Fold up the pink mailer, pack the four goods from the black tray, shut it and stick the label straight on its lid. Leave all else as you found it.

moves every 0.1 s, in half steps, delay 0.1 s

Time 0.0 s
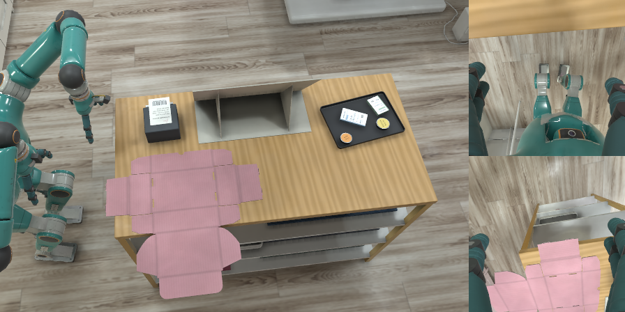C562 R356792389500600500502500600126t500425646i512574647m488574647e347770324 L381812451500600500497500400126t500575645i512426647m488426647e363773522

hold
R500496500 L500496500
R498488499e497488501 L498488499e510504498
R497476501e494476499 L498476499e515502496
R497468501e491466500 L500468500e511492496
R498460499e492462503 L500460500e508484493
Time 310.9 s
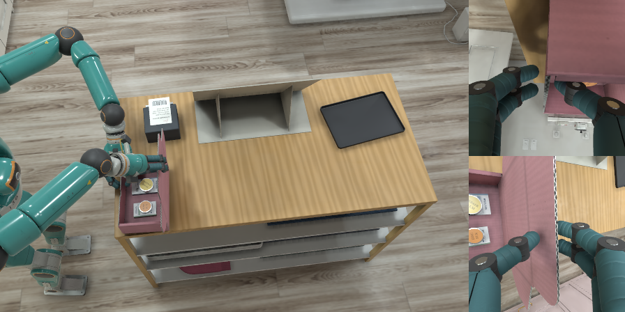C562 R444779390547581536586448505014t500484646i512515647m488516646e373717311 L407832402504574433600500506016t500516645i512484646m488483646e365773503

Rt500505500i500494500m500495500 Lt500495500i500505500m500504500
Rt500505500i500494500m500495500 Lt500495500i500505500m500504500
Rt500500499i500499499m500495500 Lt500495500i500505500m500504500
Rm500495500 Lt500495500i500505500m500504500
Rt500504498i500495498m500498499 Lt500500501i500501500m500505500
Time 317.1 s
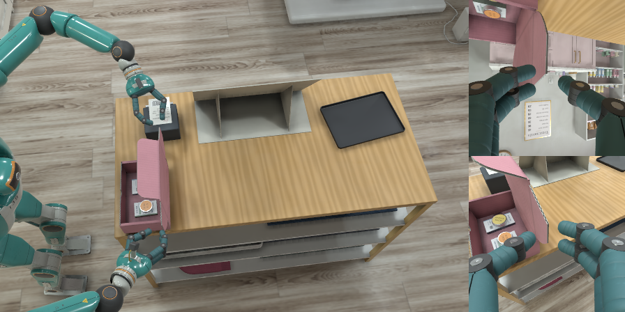C562 R443796346533545583594496465024t500479645i512520647m488520647e360738273 L437796442543545422589496546024t500521645i512480647m488480646e344767520

R500500500
hold
R500504504t500504500i500496500m500496500 L501502498t500496500i500505499m500503500
R503510523499500502500t500505500i500495500m500495500 L504510482500498500500t500495500i500506499m500504500
R508518541499498502500m500495500 L508518467499498502500i500505500
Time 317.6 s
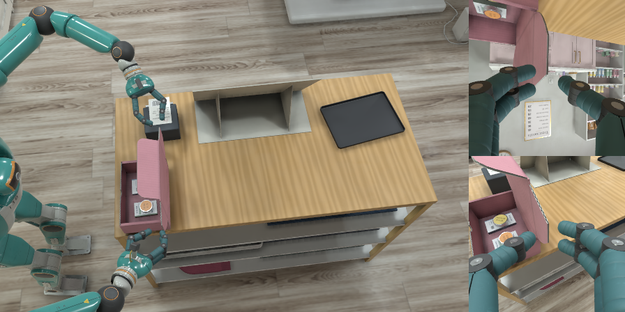C562 R443796346533545583594496465023t500479645i512520647m488519647e360738273 L437796442543545422589496546023t500521645i512480647m488480646e344767520

R509522548499498502500t500505500i500495500m500495500 L511522461499498502500t500495500i500504500m500504500
R508520545499498502500t500505500i500495500m500495500 L512520464499496502500t500495500i500504500m500504500
R506514536t500505500i500495500m500495500 L507514470i500505500m500504500
R503510523t500505500i500495500m500500499 L504508482t500495500i500505500m500504500
R500506511501500503500t500505500i500495500m500501500 L501504492t500495500i500505500m500504500
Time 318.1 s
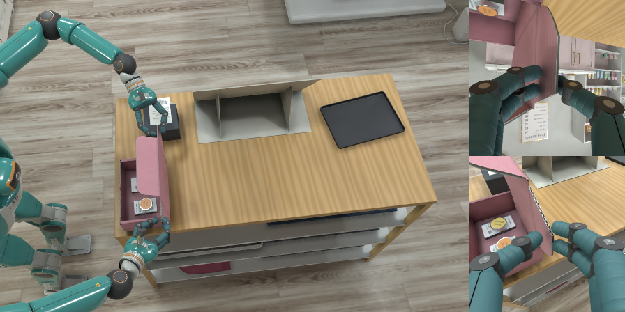C562 R445800357531546583594497467008t500487645i512512647m488513647e367740279 L439801432544546423588498548009t500513645i512488646m488486646e349770517

Rt500505500i500495500m500502500 Li500505500m500504500
R500500500500500500500t500505500i500495500 Lt500501500i500505500m500499500
Rt500503498i500497498m500497499 Lt500496498i500502499m500503499
Rt500510494i500491495m500491496 Lt500488494i500507496m500509496
R500500500500502500500t500517490i500485492m500485494 L500500500502496501500t500480490i500512494m500514494
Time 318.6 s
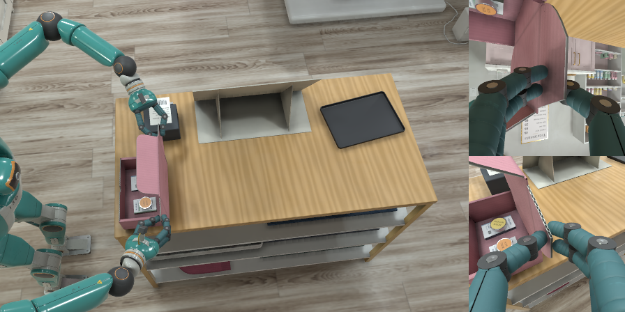C562 R445801358530546583594498467001t500492646i512508647m488514647e368741279 L439801431544546423587498548003t500511646i512493647m488488646e350770516

R494498499500514500500t500519489i500484492m500485494 L495500498502484501500t500480489i500514493m500516493e490468507
R487498501501528498500e475486478 L488502497500472500500i500514493
R484498502501530498500e475488478 L486502498500470500500
R489500500500524500500e483496484 L489500500500476500500i500514493
R496500500502516501500e490502487 L494500499497484501500
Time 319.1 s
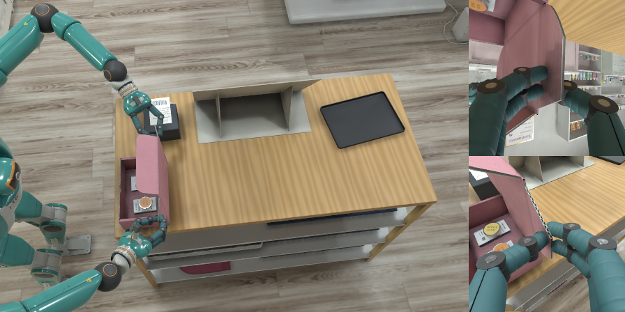C562 R443801359543546578588498453000t500494644i512507646m488511646e364739276 L437801431556546431578497562000t500508645i512494646m488490646e347761517

R496502500502514501500 L492502499499486502500
R493500501500514500500 L492502499501486503500e498482499
R492498503500514500500 L495500498500486500500e501494498
R494500504502514501500 L495500496500486500500
R494498504502514501500 L497500497500486500500
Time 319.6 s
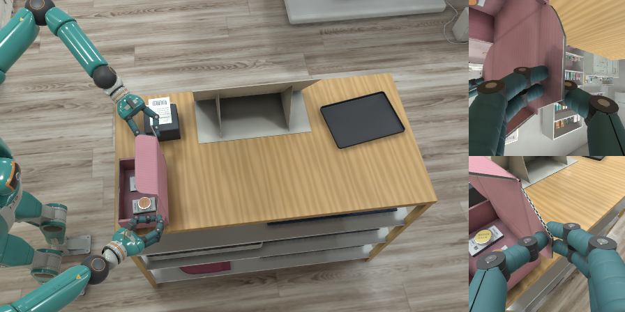C562 R442801359554546571580498441000t500494644i512507646m488512646e361740273 L435802430564546439570498572000t500508645i512494646m488490646e347754517

R494500504500512500500t500517491m500484493 L495500496498486499500
R494498504501512498500 L495500496498484499500
R490500507501522498500 L493500492500478500500
R484500512502538501500 L487500485500464500500
R479498517502546501500 L483500479498452499500
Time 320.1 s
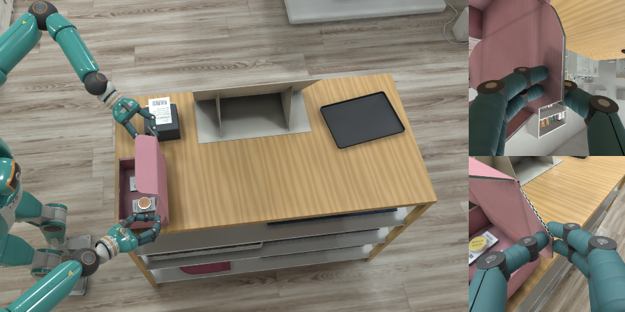C562 R440802359563546562571498429000t500494644i512507646m488512646e359747269 L434802430573546449558498581000t500508645i512494646m488490646e347761518

R479498521503540499500e525552509 L483498475498458499500
R480498526503530497500e528556515 L483498470498470499500
R480500530503522499500e532556521 L485500465500478500500
R484498535501518498500e537556530 L489500462500482500500
R488500536501518498500i500483492m500488495e540556538 L497500463500482500500
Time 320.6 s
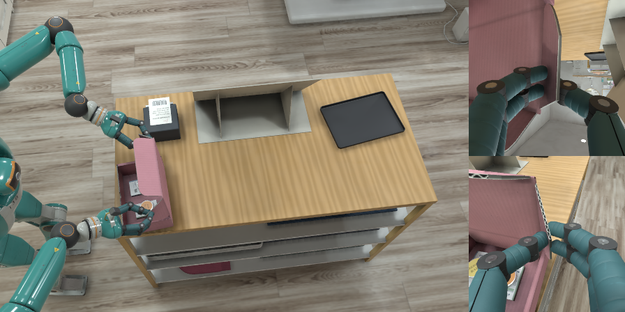C562 R435802364580545539544499410000t500494644i512508646m488509645e365760271 L430802424586545475528499596000t500507644i512494646m488491646e357772510

R493498536501516498500m500491496e538552543 L500498465501482498500
R496500533500514500500e535546544 L503500469500486500500
R498500530500512500500i500480490m500494497e530540542 L504500471500488500500
R485510524501506492500i500481491e515554526 L491508476501492492500i500516492m500510495
R467520514503500479500e494574508 L472518483503498479500
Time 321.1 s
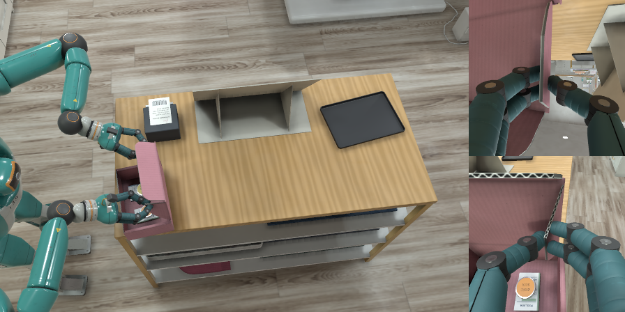C562 R434802370586545525529499404000t500493645i512511647m488506644e374773281 L430802417589545488513500599000t500507644i512492646m488494645e368777499

R455532508502496470500e477594496 L458532486504502471500
R450538508502494466500e465600495 L453544488506502468500
R453548507503494464500e453604492 L456556491507504466500t500483492i500519491
R458554505503492464500t500519489i500479492m500495498e439604490 L460564495507506466500
R465556500499490467500e423598481 L465570504507508470500t500483491i500517492m500511495
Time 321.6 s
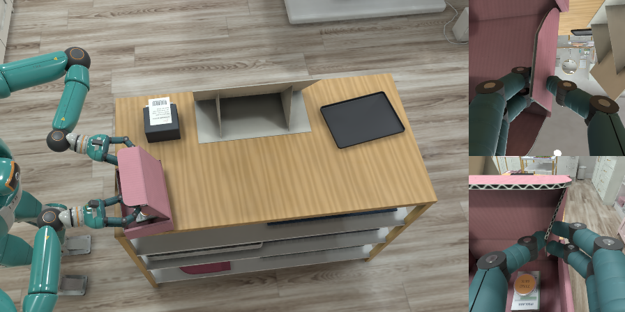C562 R424809370595519524526495403000t500493645i512513646m488506644e367797281 L420807415598518491510495599000t500507643i512491647m488493645e367791495

R472554494496486470500e407588474 L475568513510510474500
R483536494494488480500t500518489i500476490m500495498e424556479 L486550511509508484500
R492516499495492491500e463522490 L497526503
R498504504e493502497 L502514501504502502500
Re503498499
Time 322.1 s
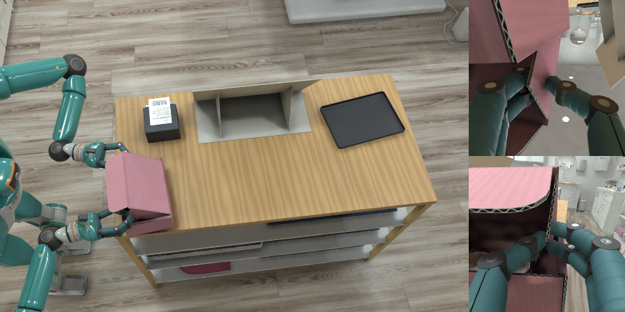C562 R418818368595498530530488405000t500494645i512510646m488507644e349815277 L414817417599497486514489598000t500506643i512490648m488493645e360801498

hold
hold
R497504507499500502500 L504510500505502504500
R494508508503504503500e491522516 L507510503506506507500i500519490
R491510511505508504500e483538523 L510508507507510508500
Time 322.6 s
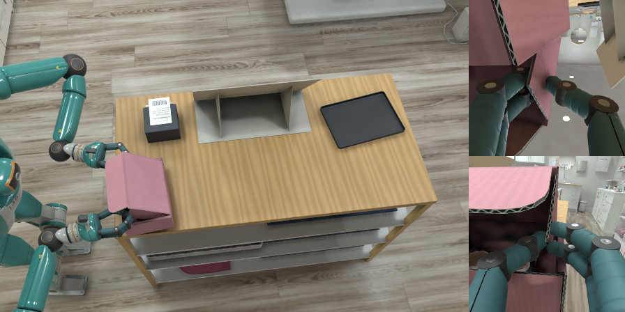C562 R418819367596498530529488405000t500494645i512510646m488507644e348816277 L414818417599497485514488598000t500506643i512490648m488493645e360801498

R490512513506510505500e482544531 L514506508509512509500
R490514513506510507500e482544536 L516506509509514509500
R490514513506510507500e480542535 L514504508507514508500
R491512511505510504500e481536533 L510506507508510506500
R493510510503506503500e481530527 L508506506506508505500
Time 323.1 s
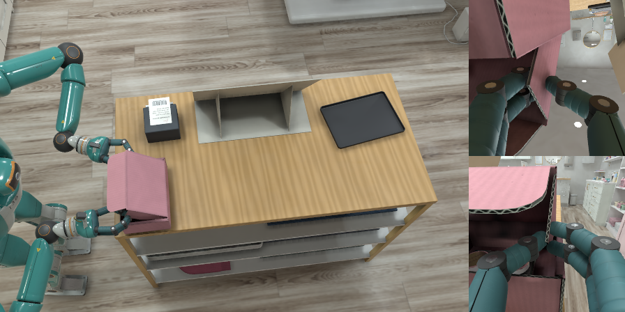C562 R415822369598501520520496402000t500494645i512509646m488507644e343827284 L417817419597501475525484595000t500506643i512491648m488493645e359792505

R496506509501502503500
R497506507
hold
hold
R499502506t500513493i500487494m500497499e496504500
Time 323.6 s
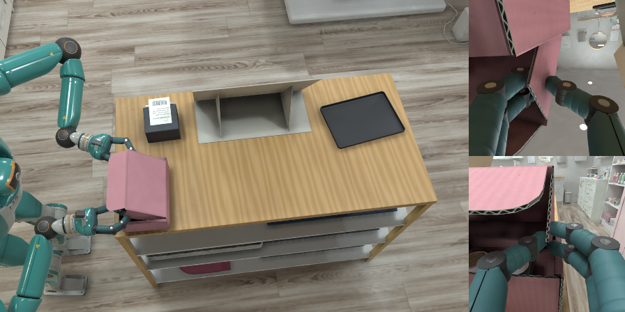C562 R415822369599502516516498401000t500494645i512509646m488507645e340831288 L417817420596503472528483594000t500506643i512490648m488493645e358789506

R499502506499494502500t500503499i500497499m500499500e488504497
R498500505499490502500t500499500i500501500m500501500e486502492
R498500504497490501500t500497500i500502500m500502500 L503508499
R500498500497488501500t500497500i500503500m500503500e487492481
R499496497500486500500t500493500i500504500m500506500 L503508499
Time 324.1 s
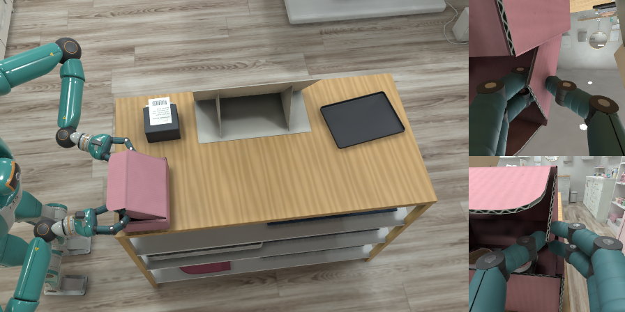C562 R414822370598503521521497402002t500491645i512512646m488509645e338831286 L417817420596503472528483594000t500506643i512490648m488493645e358790506

R494494495500484500500t500485500i500514500m500515501e481486469 L503512499
R485494493500482500500t500482500i500520499m500519501e477484463
R475492491500478500500i500518499m500521500e469480457
R472490485500476500500i500506500m500511500e458476453 L503510499t500484492
R473488473500474500500i500499500m500501500e452460441
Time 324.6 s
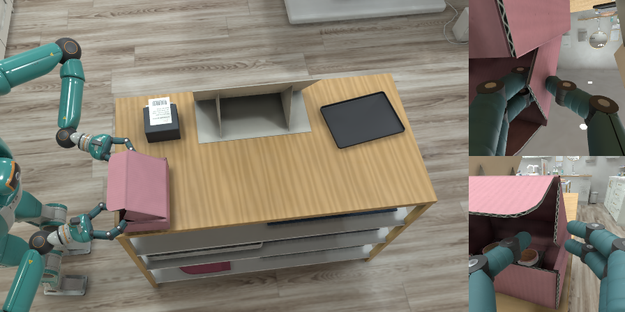C562 R410820368592503538538497408041t500473645i512531646m488530646e332827277 L417817419596502472528483594000t500506643i512490648m488493645e358790506

R480484462497470501500i500496501e458436428
R499472458483466503500e494396421
R517460462471466507500e532356423
R526454477466466507500e554340443
R526454490464468506500e557342466
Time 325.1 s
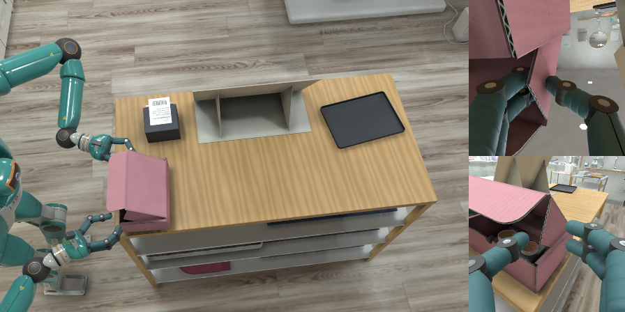C562 R408812359577513562563487424040t500471645i512528647m488529646e327804258 L417817419596503472528483594000t500506643i512490648m488493645e358790506

R525458498466470507500e554350487
R520464505473476506500e544378500
R517472510479482504500e537410510
R513478515480484504500e535426516
R512476516482484505500e533430519 Lt500485493i500520489
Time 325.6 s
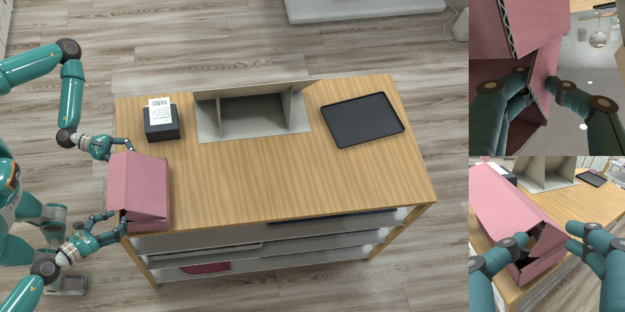C562 R413803361561534572580473446040t500471645i512528647m488529646e340769255 L417817419596503472528483594000t500506643i512490648m488493645e358790506

R512478516482484505500
R514476517481484503500
R516474518481484503500e530438526
R513476521480482504500e531446529
R513476521480482504500
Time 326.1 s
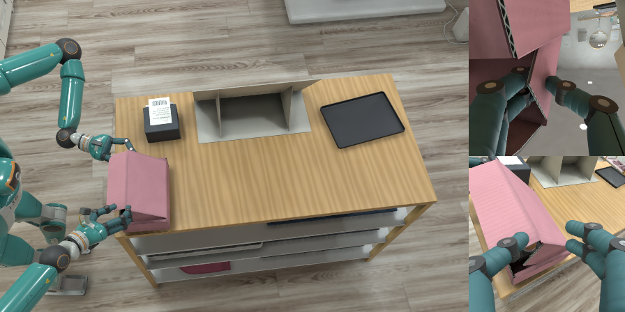C562 R417797366548548573587468463040t500471645i512528647m488529646e349751261 L417817419596503472528483594000t500506643i512490648m488493645e358790506

R513474521480482504500
R510476526479480504500
R493482556473474506500
R473492589466470507500
R468506600469472506500
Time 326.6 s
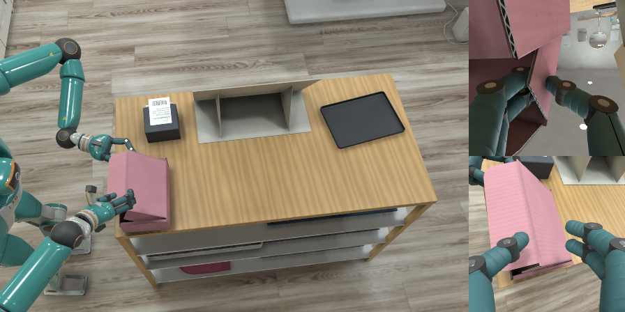C562 R416792376531565569594467490040t500471645i512528647m488529646e359744270 L417817419596503472528483594000t500506643i512491648m488493645e358790506

R470518592477478503500
R481530572486488502500
R495538555
R505542533
R509538515500500500500
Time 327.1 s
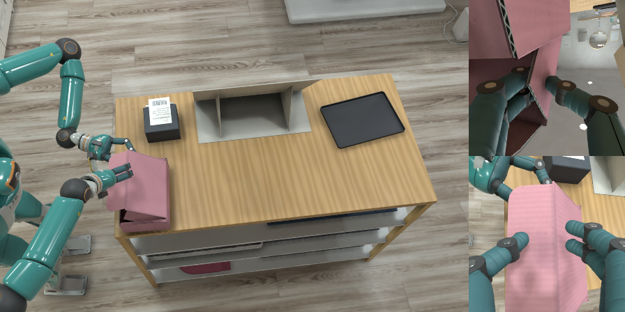C562 R411799397520576561595469508040t500471645i512528647m488529646e376742289 L417817419596503472528483594000t500506643i512490648m488493645e358790506

R505524504
hold
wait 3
Rt500499501
R503502499
hold
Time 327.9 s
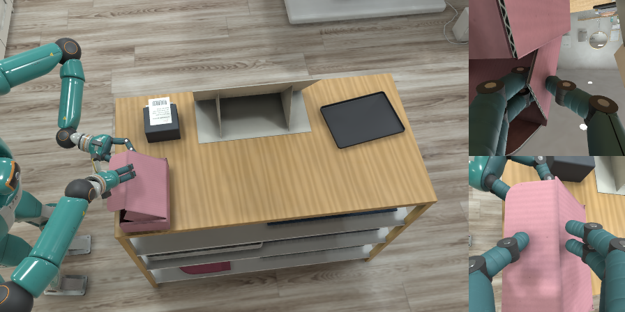C562 R412803398520576562595469508040t500471645i512528647m488529646e378745292 L417817419596503472528483594000t500506643i512490648m488493645e358790506

Rt500499500
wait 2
Lt500492496i500512494m500507497
L502506501t500499500i500501500m500501500
L502506501503502503500t500501500i500499500m500499500
Rt500500499 L502506501503504503500t500503500i500497500m500498500
L502504501503506503500t500504500i500497500m500497500
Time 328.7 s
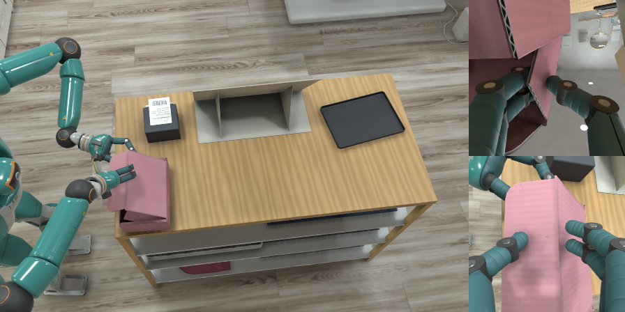C562 R412803397520576562595469508041t500470646i512528647m488529646e378745292 L417817419596503471529483594001t500508644i512489648m488491646e357789506

L500504500t500508500i500492499m500492500
L492504499502504501500t500511501i500491499m500489501
L481504498500506500500i500493499m500492501
L470504500500510500500t500506501i500497499m500495501
L461504500500514500500
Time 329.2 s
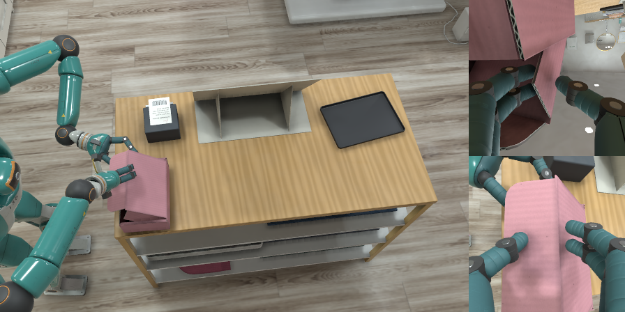C562 R412803397520576562595469508041t500470645i512528647m488529646e378745292 L415818419594504466534482592021t500519645i512480647m488482646e356788508

L456502505500518500500
Rt500501501 L462498511500522500500
L473490527500526500500
L483484543498528504500
L495482555494520519500
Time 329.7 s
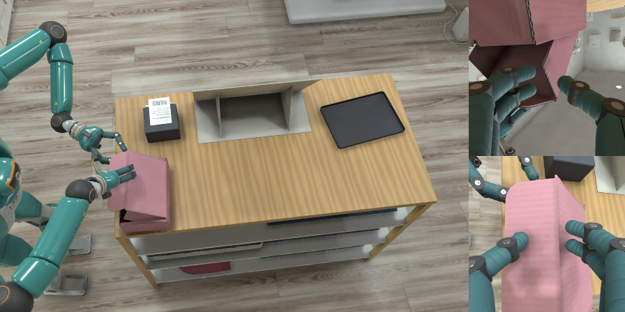C562 R412803397520576562595469508040t500471646i512528647m488529646e378745291 L405817423585505448552482584023t500521645i512480647m488480646e346781517

L511480558487510538500
L534484546481504553500
L553492533479502563500
L571502512477502566500
Rt500499500 L583508491477502566500
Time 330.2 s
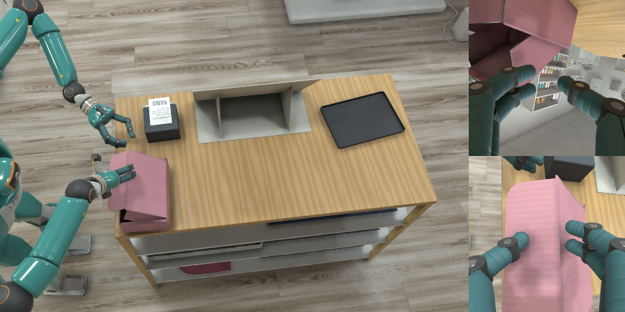C562 R412803397520576562595469508040t500472646i512528647m488529646e378745292 L413814435573531439558520579023t500521645i512480647m488480646e333760524

L588514480477504566500
L590512481477504566500
L591514484479502567500e601462427
L589514483480502564500e597480421
L580516483483502558500e588504421
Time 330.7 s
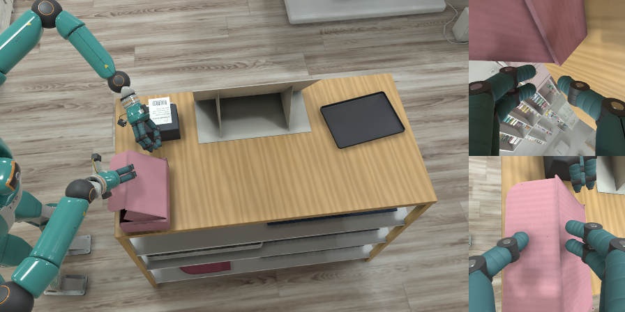C562 R412803397520576561595469508040t500471646i512528647m488529646e378745292 L436818429543554428533565568023t500521645i512480647m488480646e354751512

L573510484483502552500e580520420
L561520477483502547500e575538415
L546540451487500540500
L528558432491500531500
Rt500500499 L512558429494500519500
